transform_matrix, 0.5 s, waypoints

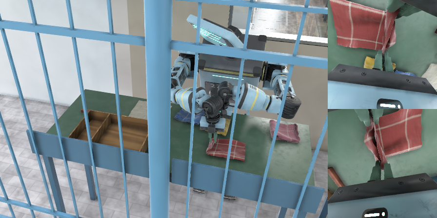R 577 -7 96, -5 9 -100, 0 100 9, 9. L 477 -5 97, 12 -9 -99, 0 -100 9, 4. Base. Camera 1865 113 1170, -79 -22 -58, -27 96 0
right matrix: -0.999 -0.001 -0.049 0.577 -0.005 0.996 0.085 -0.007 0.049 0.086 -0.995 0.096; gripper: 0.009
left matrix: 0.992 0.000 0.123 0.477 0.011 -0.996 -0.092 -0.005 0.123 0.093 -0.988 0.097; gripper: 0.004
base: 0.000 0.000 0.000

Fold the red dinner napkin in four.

right matrix: -0.999 -0.001 -0.052 0.577 -0.004 0.998 0.066 0.043 0.052 0.066 -0.996 0.093; gripper: 0.004
left matrix: 0.992 -0.001 0.123 0.477 0.017 -0.989 -0.145 0.045 0.122 0.146 -0.982 0.092; gripper: 0.006
